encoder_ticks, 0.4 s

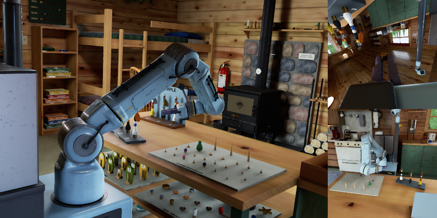R joints 15 49 25 86 -12 132 -5, 504 120 155, -73 65 -21, -66 -75 1, 10. Torso joints 465. Base. Camera -426 -871 432, 67 72 -19, 74 -67 6
2223,2607,2331,3029,1906,3547,1993,10,465,0,0,2048

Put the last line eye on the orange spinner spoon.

2106,2692,2415,2941,1902,3651,2018,0,465,0,0,2048
